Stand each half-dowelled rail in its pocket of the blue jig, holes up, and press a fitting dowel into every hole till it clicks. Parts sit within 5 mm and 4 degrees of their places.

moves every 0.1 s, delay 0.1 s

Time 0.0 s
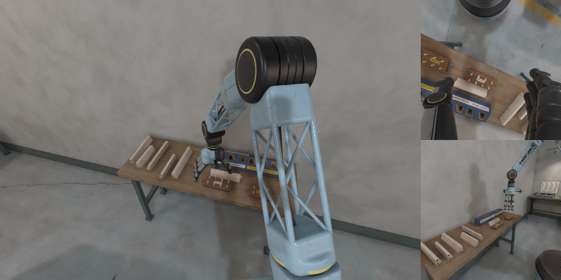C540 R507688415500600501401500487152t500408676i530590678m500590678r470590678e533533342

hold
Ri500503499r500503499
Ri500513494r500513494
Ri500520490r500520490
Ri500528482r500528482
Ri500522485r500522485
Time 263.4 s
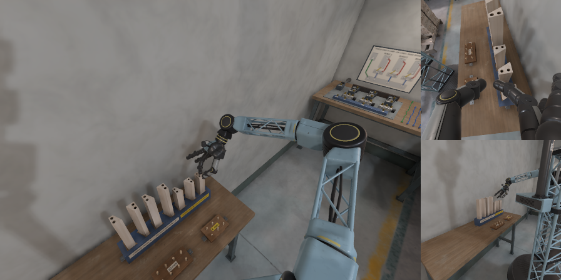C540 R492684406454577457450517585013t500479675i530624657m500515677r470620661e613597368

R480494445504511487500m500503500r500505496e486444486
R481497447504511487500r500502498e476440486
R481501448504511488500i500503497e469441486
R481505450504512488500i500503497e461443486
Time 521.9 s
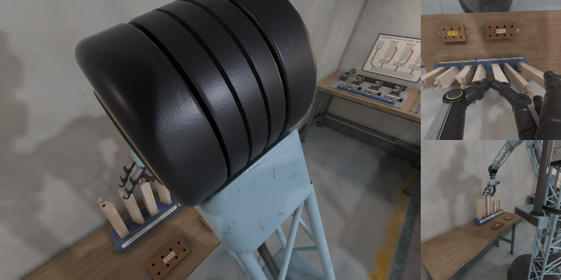C540 R448643366495600497421494439000t500488675i530613666m500507678r470607669e502517281

R453520449500497500500i500498501r500502499
R452523451500498499500e479509485
R451525453501498499500i500501500
R451528456i500499501
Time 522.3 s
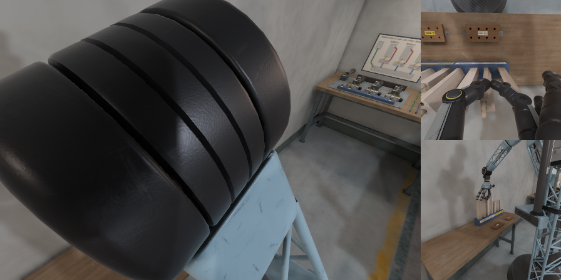C540 R427652343496600498424496435000t500487675i530612667m500507678r470610668e492520272

R450530456500499500500
R448531458500499500500i500499500
R448531461500499500500m500497498
R447531463501499500500t500501499
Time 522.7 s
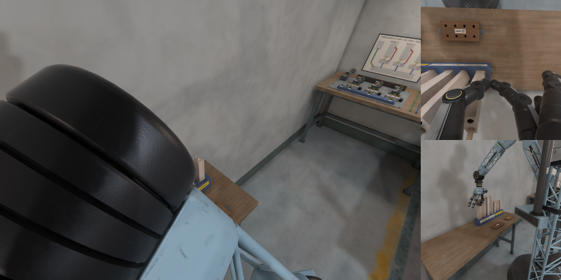C540 R406664325498600499425498434000t500487675i530610668m500507678r470610668e477530264

R447532464501499499500
R447532465500498499500e462533487
R449530468500498500500e466532490
R461522477e475525493
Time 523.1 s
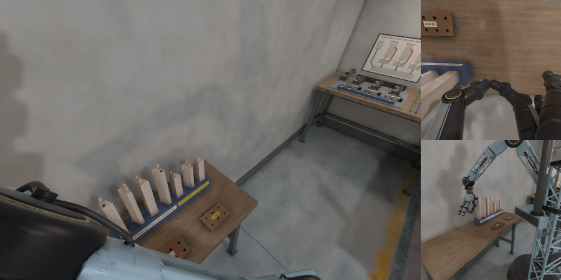C540 R387675312501600500426500433000t500487675i530611667m500507678r470610668e465540259

R475514485500499501500
R488506494
R496502498
R499500500
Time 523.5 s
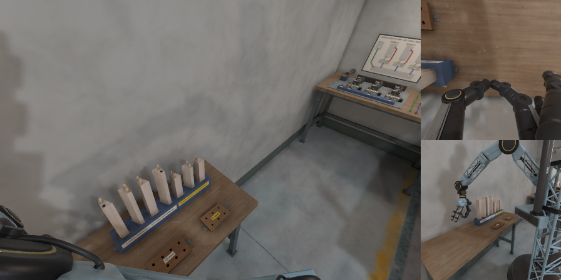C540 R375683305501600500427500432000t500487675i530611667m500507677r470610668e457549256

hold
hold
R500500500
Rt500501500m500497499
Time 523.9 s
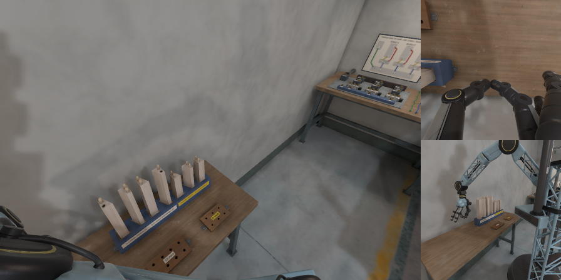C540 R375683305500600500427500432000t500487675i530611667m500507677r470610668e457549256

Rt500488504i500501499m500513504r500502498
Rt500449507i500504497m500541508r500505496
Rt500413495i500506494m500587497r500507493
Rt500409483i500507494m500591485r500507493
Rt500434477i500505495m500574476r500505495
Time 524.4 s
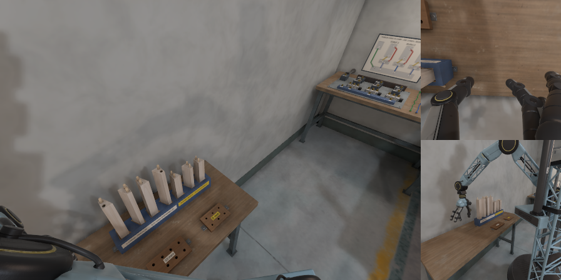C540 R375683305500600500427500432137t500419679i530615663m500580681r470615663e457549256

Rt500463480m500539480
Rt500481486m500517488
Rt500491492
hold
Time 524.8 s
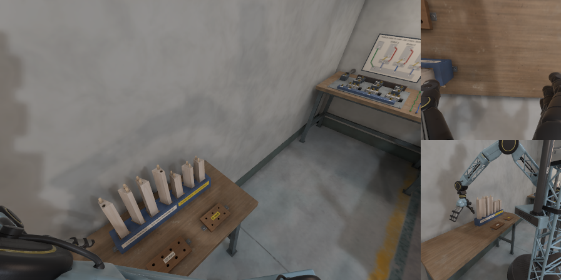C540 R375683305500600500427500432152t500384660i530618660m500617662r470618660e457549256

hold
R500501501t500498498
R496508504e492510498
R492517509499500499500e484520498
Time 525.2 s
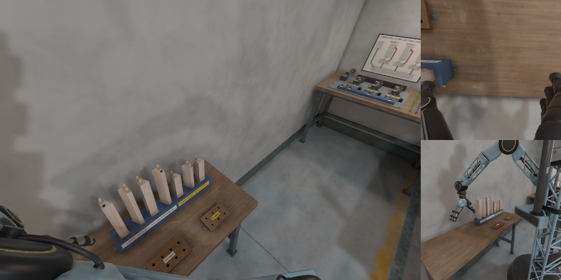C540 R374683305500600500427500432152t500381656i530619660m500619660r470618660e456549256

R486528514498500499500e477529506
R484535519498500499500
R482539521497500499500
R482539521497500499500e474540519
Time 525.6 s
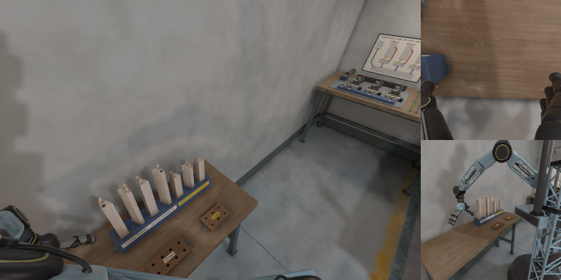C540 R368696312502600497427499432152t500381656i530619660m500619660r470618660e445563261

R484538519497500499500e475542513
R486536516498500500500
R488534513498500500500
R490532511498501499500
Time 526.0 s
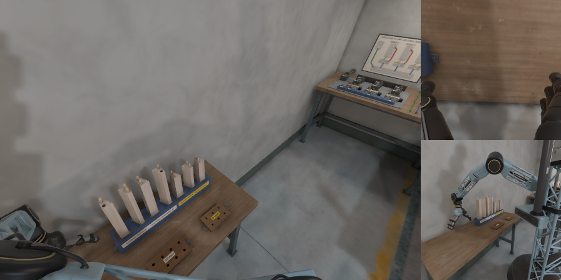C540 R362710318504600494427499432152t500381656i530619660m500619660r470618660e438576265

R493526508
R496519506499500500500
R498509503
hold
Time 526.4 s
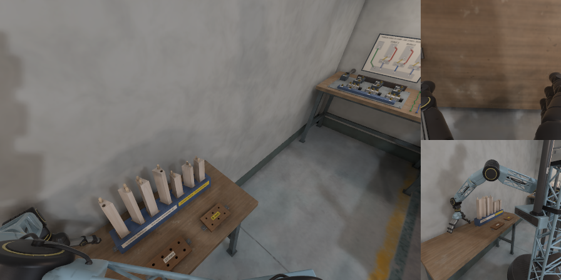C540 R359720321506599492427498432152t500381656i530619660m500619660r470618660e433587270

hold
hold
hold
R507500506
R514500512
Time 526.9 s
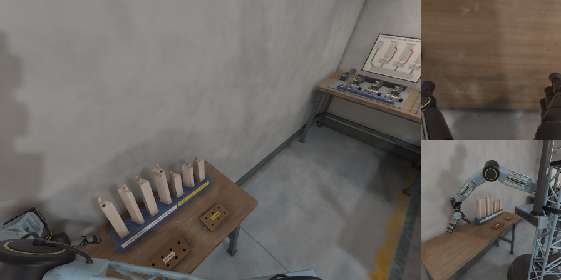C540 R359720321505600492427498432152t500381656i530619660m500619660r470618660e433587270

R520500518499500500500
R521500519
R522501520
R523501520
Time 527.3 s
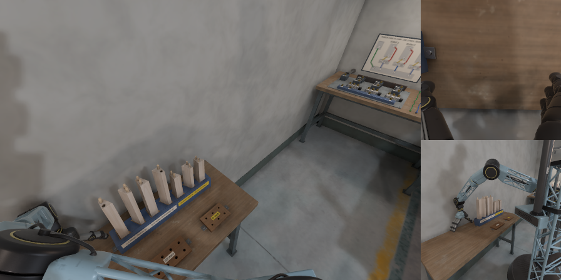C540 R366720327505599491427497432152t500381656i530619660m500619660r470618660e435584273

R523501520e506490514
R522500520500500500500
R519500518
R515501513
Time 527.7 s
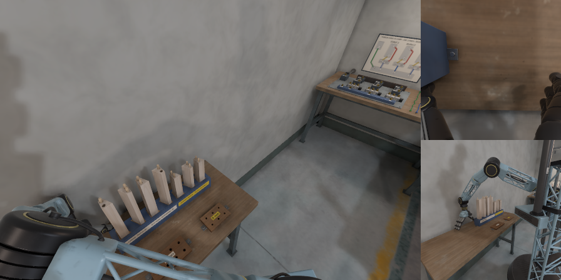C540 R376720336505599491427497432152t500381656i530619660m500619660r470618660e437580280

R509500508
R506500505
R502499502
hold
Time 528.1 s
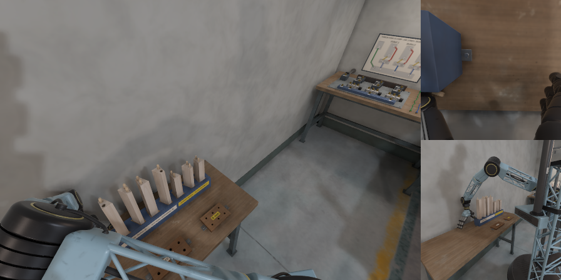C540 R379721340505599491427497432152t500381656i530619660m500619660r470618660e438579281

hold
hold
R505500504
R510501508
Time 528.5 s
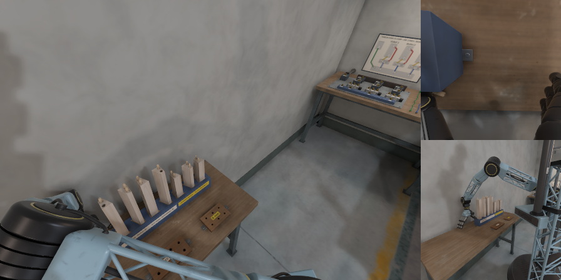C540 R379721340505599491427497432152t500381656i530619660m500619660r470618660e438579281

R513501511
R513501511
R512503509
R511506507
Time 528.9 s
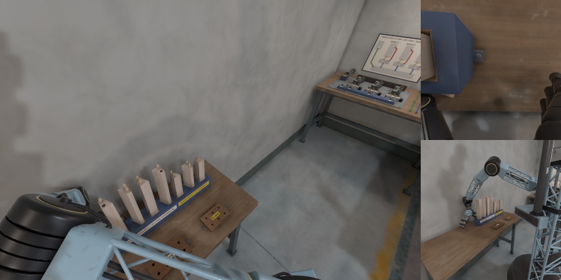C540 R385721344505599491427497432152t500381656i530619660m500619660r470618660e439578284

R508509503
R505510500
R503508497
R503505496
